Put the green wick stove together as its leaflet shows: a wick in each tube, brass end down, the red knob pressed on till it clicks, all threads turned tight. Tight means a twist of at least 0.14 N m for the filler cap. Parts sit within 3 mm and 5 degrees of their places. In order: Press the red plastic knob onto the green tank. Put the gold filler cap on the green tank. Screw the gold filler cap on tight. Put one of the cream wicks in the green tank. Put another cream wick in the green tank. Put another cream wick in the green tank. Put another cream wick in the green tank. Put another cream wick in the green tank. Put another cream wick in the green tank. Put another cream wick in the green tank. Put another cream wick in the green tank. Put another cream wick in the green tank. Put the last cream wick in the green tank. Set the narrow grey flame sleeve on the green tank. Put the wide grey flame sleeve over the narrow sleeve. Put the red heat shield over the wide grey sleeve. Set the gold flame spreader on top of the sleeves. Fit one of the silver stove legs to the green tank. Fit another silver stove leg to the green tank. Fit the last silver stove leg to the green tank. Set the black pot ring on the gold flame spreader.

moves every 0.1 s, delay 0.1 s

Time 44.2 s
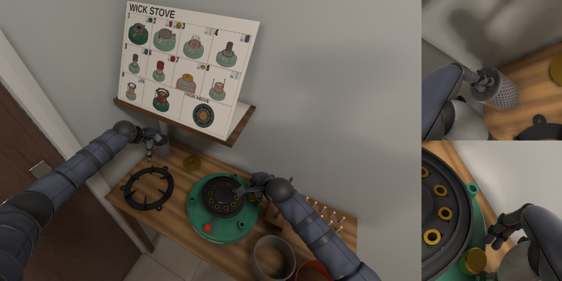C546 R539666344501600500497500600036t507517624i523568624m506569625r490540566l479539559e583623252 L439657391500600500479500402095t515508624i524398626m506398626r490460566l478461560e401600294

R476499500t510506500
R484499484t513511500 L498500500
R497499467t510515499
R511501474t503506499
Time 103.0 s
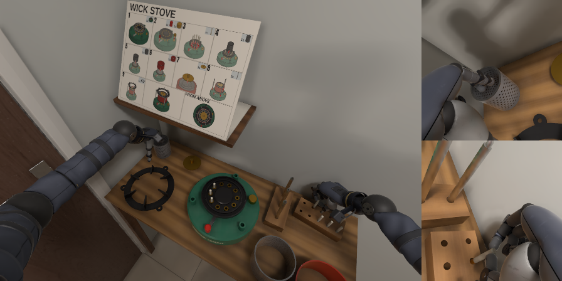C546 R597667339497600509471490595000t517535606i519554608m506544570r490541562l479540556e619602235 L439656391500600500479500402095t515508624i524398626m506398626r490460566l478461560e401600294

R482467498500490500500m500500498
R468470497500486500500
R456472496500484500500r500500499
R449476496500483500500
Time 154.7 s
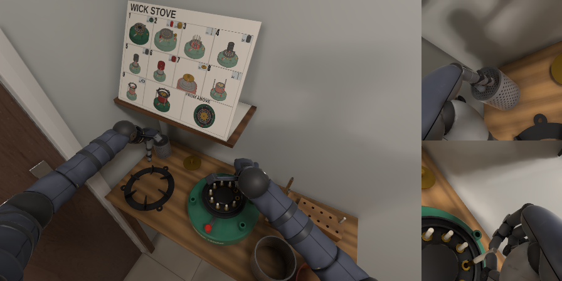C546 R522646345501600510506490599000t518536606i519555608m506544568r490541561l478540555e575622261 L439657391500600500479500402095t515508624i524398626m506398626r490460566l478461560e401600294

hold
hold
R500502501
R500504501
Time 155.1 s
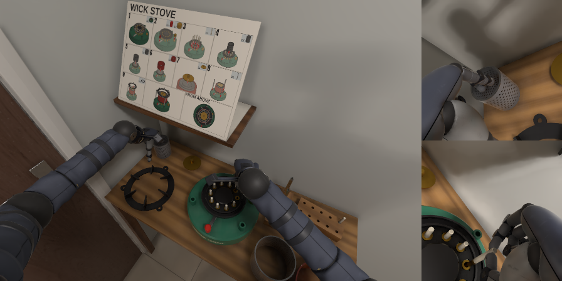C546 R522646345501600510506490599000t518536606i519555608m506544568r490541561l478540555e575622260 L439657391500600500479500402095t515508624i524398626m506398626r490460566l478461560e401600294

R499503501
hold
R500500500
hold
hold
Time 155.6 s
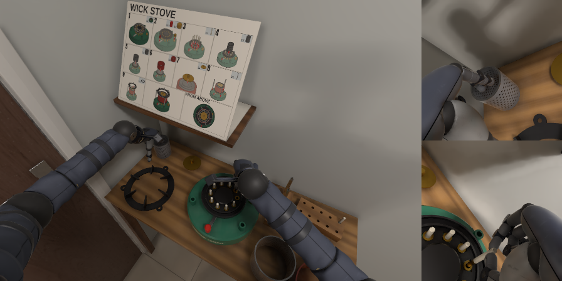C546 R522647346501600510506490599000t518536606i519555608m506544568r490541561l478540555e575622260 L439657391500600500479500402095t515508624i524398626m506398626r490460566l478461560e401600294

R501503499
R501506499
hold
R500502500
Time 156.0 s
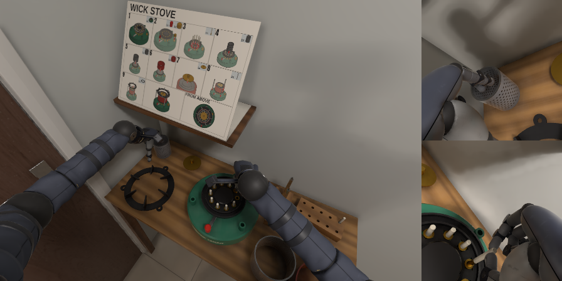C546 R522649345501600510506490599000t518536606i519555608m506544568r490541561l478540555e575622259 L439657391500600500479500402095t515508624i524398626m506398626r490460566l478461560e401600294

hold
hold
R499510499
R499521498t500501500i500497498
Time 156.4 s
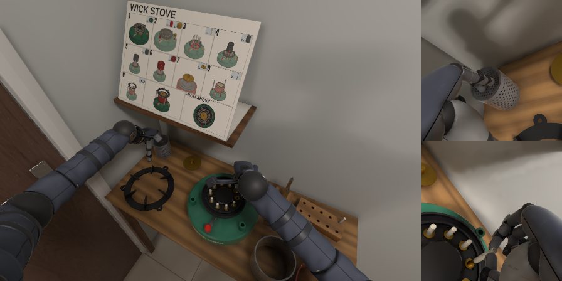C546 R522651345501600510506490599000t518536606i519555608m506544568r490541561l478540555e575623259 L439657391500600500479500402095t515508624i524398626m506398626r490460566l478461560e401600294

R499525498
R500522499
R500513500
R500504500
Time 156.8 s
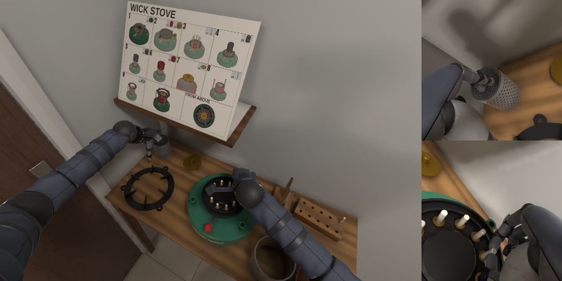C546 R521659345501600510506490599000t517535606i519554607m506544568r490541561l478540555e574624256 L439657391500600500479500402095t515508624i524398626m506398626r490460566l478461560e401600294

hold
hold
Rt500501500i500499500
Rt500499500i500499500
Rt500498500i500501500
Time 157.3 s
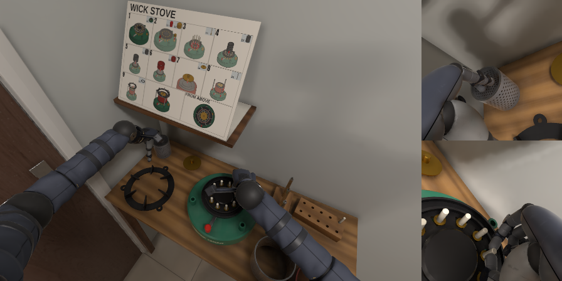C546 R521659345501600510506490599000t517535607i519555608m506544568r490541561l478540555e574624256 L439657391500600500479500402095t515508624i524398626m506398626r490460566l478461560e401600294

Rt500497500i500503499
Rt500496500i499504500
Rt500496500i499507500m500500502r500500501l500500501
Rt500498500r500500502l500499502
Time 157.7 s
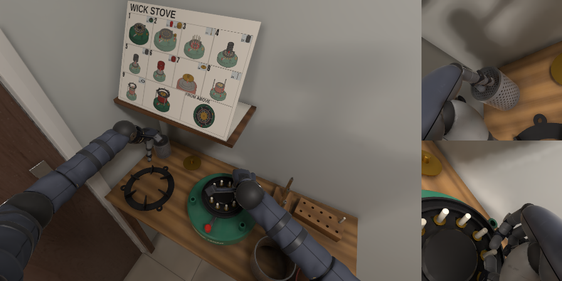C546 R521659345501600510506490599004t517531606i518558607m506544568r490541561l478540555e574624256 L439657391500600500479500402095t515508624i524398626m506398626r490460566l478461560e401600294

Rm500500502r500499503l501499503
R500496500i500502500m500500502r500499503e504498503
R500489500m500500502l500500502
R505481499m500500502r500500502
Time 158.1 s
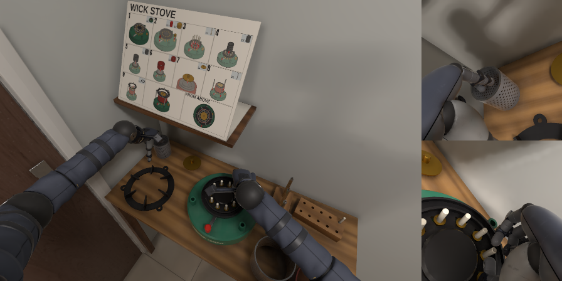C546 R522658345501600510506490599008t517530606i518563607m506543571r490540565l479539558e575623257 L439657391500600500479500402095t515508624i524398626m506398626r490460566l478461560e401600294

R514473497m500500502l500500501
R527471495m500500502
R541474492
R551482490500501500500
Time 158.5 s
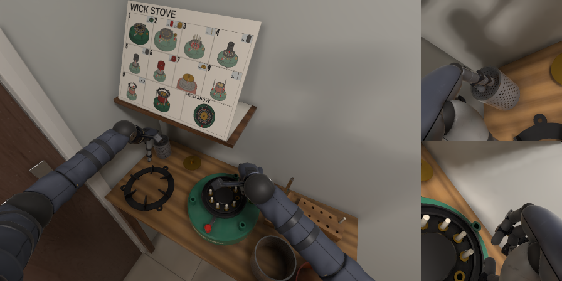C546 R530647343501599510506490599008t517530606i518564608m506543574r490540566l479539560e584621256 L439657391500600500479500402095t515508624i524398626m506398626r490460566l478461560e401600294

R556489490e542487481
R556495490
R556500491500501500500
R556506490
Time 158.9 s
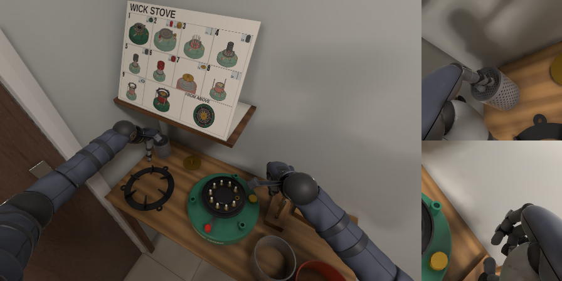C546 R553643339501599510507490599008t517530606i518564608m506543574r490540566l479539560e601616246 L439656391500600500479500402095t515508624i524398626m506398626r490460566l478461560e401600294

R555509490
R555513489499501500500
R554517489
R553519488500502500500
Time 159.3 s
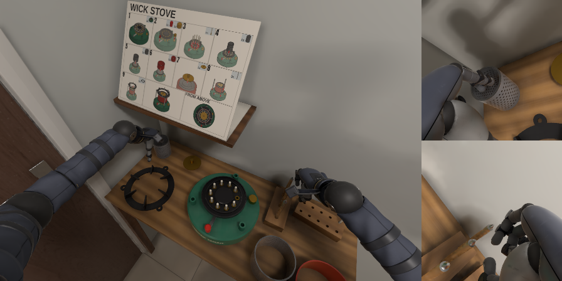C546 R576648335501600509508491599008t517530606i518564608m506543574r490540566l479539560e614607234 L439656391500600500479500402095t515508624i524398626m506398626r490460566l478461560e401600294

R551521487e521478475
R550524487e519479479
R550526486500501500500e515482482
R547527486500502500500e510486485
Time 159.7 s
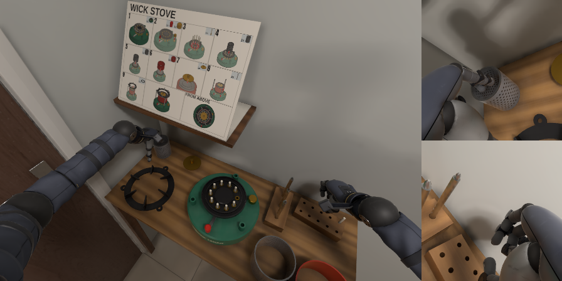C546 R601659329501600509510491599008t517530606i518564608m506543574r490540566l479539560e622599224 L439656391500600500479500402095t515508624i524398626m506398626r490460566l478461560e401600294

R543527486e507488489
R533524488500501500500e504493493
R521519492500501500500e501499497
R509512497e499502499
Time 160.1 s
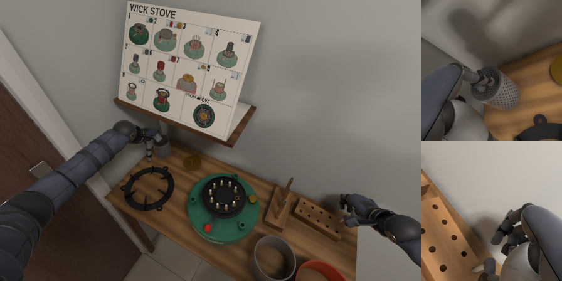C546 R615668324501600509512491599008t517530606i518564608m506543574r490540566l479539560e624596221 L439657391500600500479500402095t515508624i524398626m506398626r490460566l478461560e401600294

R502505499e499501500
hold
hold
R500500500
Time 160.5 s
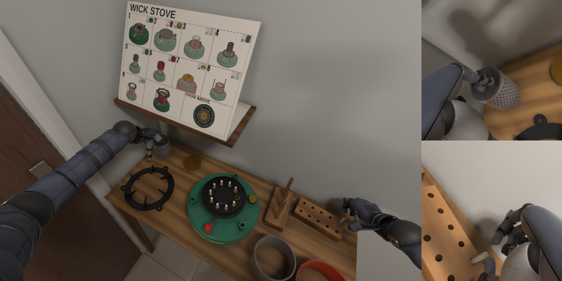C546 R616670324501600510512490599008t517530606i518564608m506543574r490540566l479539560e624596221 L439657391500600500479500402095t515508624i524398626m506398626r490460566l478461560e401600294

R500502500t501502500i500499500
R500507500t500503499i500498499m500500498r500500498l500500498
R500510500t500501500i500499500m500500501r499500500l501500500
R500511500t500501499i500498499m500500499r500500498l500500499
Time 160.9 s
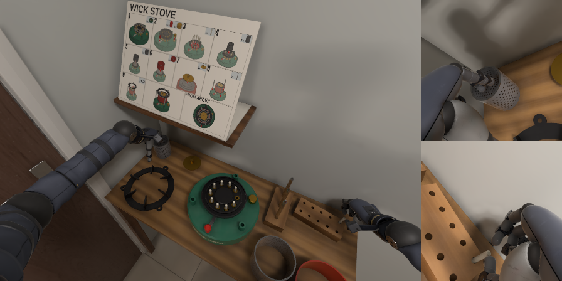C546 R616673324501600510512490599006t517532606i518563607m506543573r490540565l479539559e623597221 L439657391500600500479500402095t515508624i524398626m506398626r490460566l478461560e401600294

R500509500i500499500m500500497r500501498l500500498
Rt500499500i500501500m500500501r500500501l500500501
Rt500499501i500500501
Rm500500502
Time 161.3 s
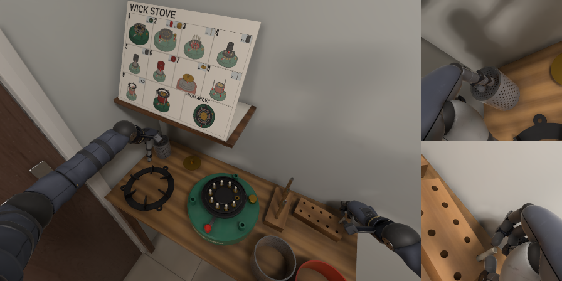C546 R616675324501600510512490599006t517532606i518563608m506543574r490540566l479539560e622599222 L439657391500600500479500402095t515508624i524398626m506398626r490460566l478461560e401600294

Rm500501501
Rt500505500i500495500
hold
Ri501495500
Ri501495500
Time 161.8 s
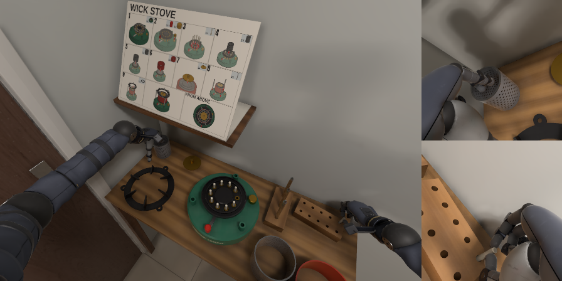C546 R616675324501600510512490599000t518536606i518558608m506544574r490540566l479539560e622599222 L439657391500600500479500402095t515508624i524398626m506398626r490460566l478461560e401600294

Rt500501500i501495500
Rt500498499i500499499m500500499
Rt500500498i500499498m500500497r500500498l500500498
Rt500503498i500498498r500500497
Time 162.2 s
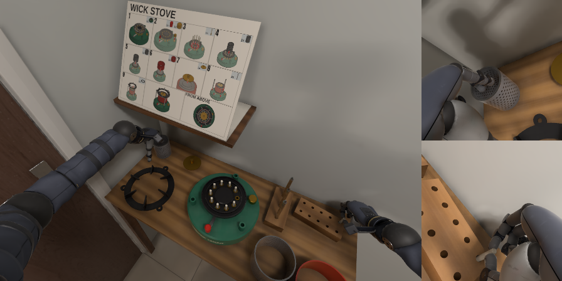C546 R616675324501600510512490599000t517535606i519555608m506544573r490540566l479539559e622599222 L439657391500600500479500402095t515508624i524398626m506398626r490460566l478461560e401600294

R500496500m500500497r500500497l501500497
R500489500i500498500m500500497r500500497
R500479500t501502500m500500497r500501498l500501498
R500469500r500501498
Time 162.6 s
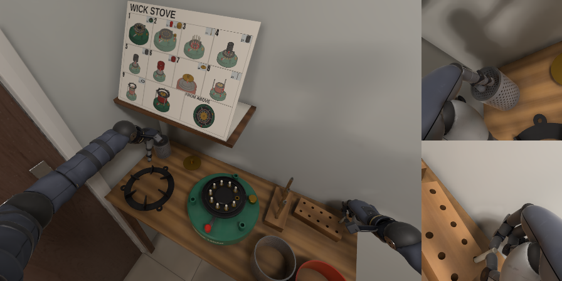C546 R616671324501600510512490599000t517536606i519555608m507544569r490540562l479540556e623596221 L439657391500600500479500402095t515508624i524398626m506398626r490460566l478461560e401600294

R496464500500498500500
R486467499500493500500
R473472498500488500500
R459477496500484500500
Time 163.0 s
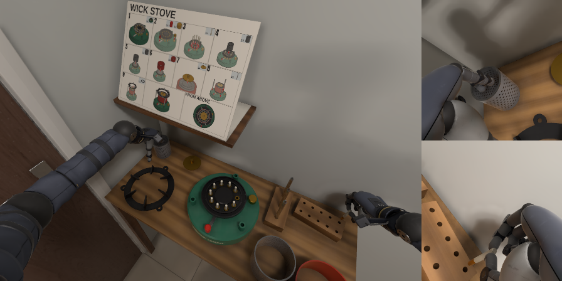C546 R610657324500599510503490599000t518536606i519555608m507544569r490541561l478540556e628588220 L439657391500600500479500402095t515508624i524398626m506398626r490460566l478461560e401600294

R449481496500483500500
R445485497500482500500
R444488498500482501500
R444489499499482501500
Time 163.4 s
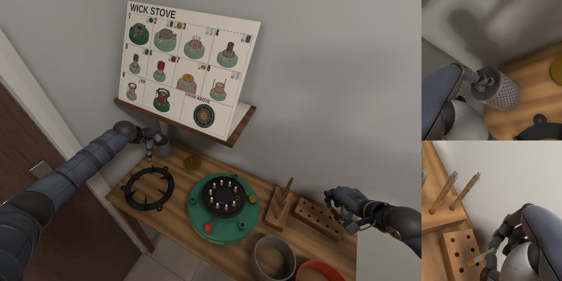C546 R588650322498599510477490597000t518536606i519555608m507544569r490541561l478540556e628589223 L439657391500600500479500402095t515508624i524398626m506398626r490460566l478461560e401600294

R444489501499482500500
R444489504500482500500
R445490507500482501500
R445491509500482501500
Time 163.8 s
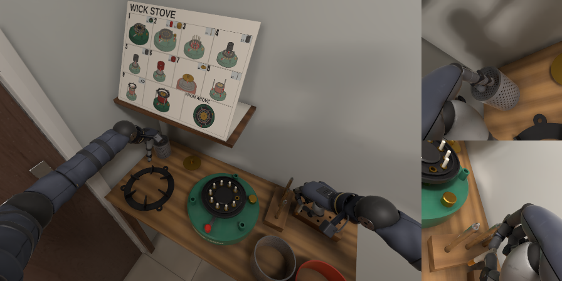C546 R564645323496600508452490587000t518536606i519555608m507544569r490541561l478540556e623596233 L439657391500600500479500402095t515508624i524398626m506398626r490460566l478461560e401600294

R445492512500482500500
R446493515500483500500
R447494518500483501500
R447496520500482501500
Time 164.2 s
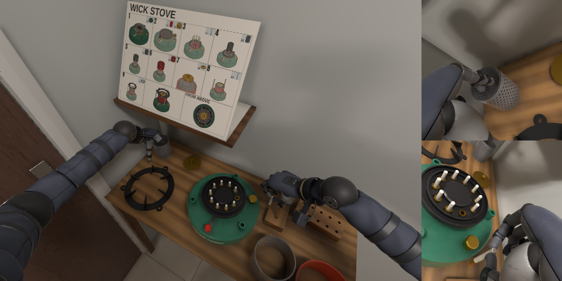C546 R541643329493600507431490572000t518536606i519555608m507544569r490541561l478540556e613603250 L439657391500600500479500402095t515508624i524398626m506398626r490460566l478461560e401600294

R451499521500483500500
R459503521500486500500
R471508515500490501500
R486511507500494501500
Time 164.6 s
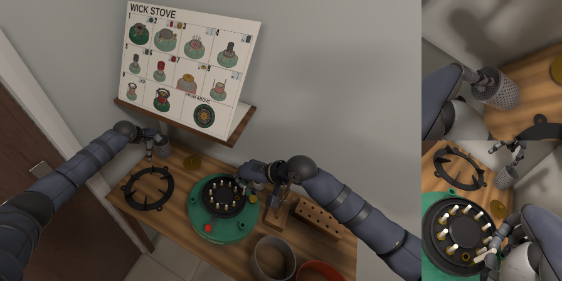C546 R522645338492600505417491555000t518536606i519555608m507544569r490541561l478540556e601606265 L439657391500600500479500402095t515508624i524398626m506398626r490460566l478461560e401600294

R496509502
hold
R500501500501500500500
hold
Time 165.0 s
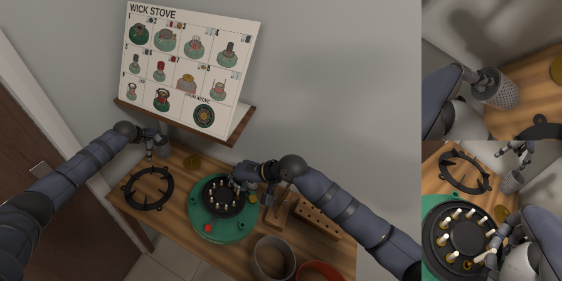C546 R521646338492600505416490554000t518536606i519555608m507544569r490541561l478540556e599606266 L439657391500600500479500402095t515508624i524398626m506398626r490460566l478461560e401600294

hold
R501502499
R501504499
R501506499
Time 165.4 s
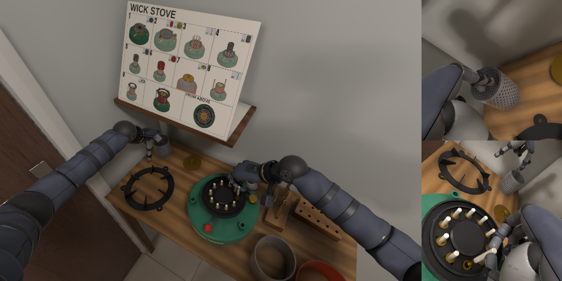C546 R522647338492600505416490554000t518536606i519555608m507544569r490541561l478540556e600607265 L439657391500600500479500402095t515508624i524398626m506398626r490460566l478461560e401600294

R500506500
R500504500
hold
R500500500
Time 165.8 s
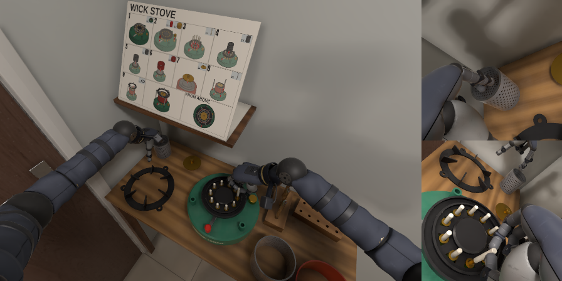C546 R522649338492600505416490554000t518536606i519555608m507544569r490541561l478540556e599607265 L439657391500600500479500402095t515508624i524398626m506398626r490460566l478461560e401600294

hold
R500502500
R500511500
R500521500
R501525500
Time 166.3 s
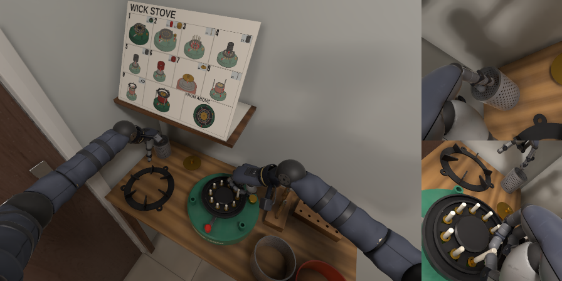C546 R522654338492600505416490554000t518536606i519555608m507544569r490541561l478540556e598608264 L439657391500600500479500402095t515508624i524398626m506398626r490460566l478461560e401600294

R500522500
R500513499
hold
hold
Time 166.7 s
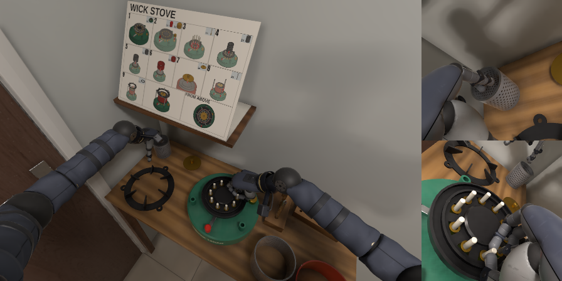C546 R522660338492600505416490554000t518536606i519555608m507544569r490541561l478540556e597610263 L439657391500600500479500402095t515508624i524398626m506398626r490460566l478461560e401600294

R500500500
Rt500501499
Rt500501500i500499500
Rt500499500i500501500
Rt500498500i500502500
Rt500496500i499504500
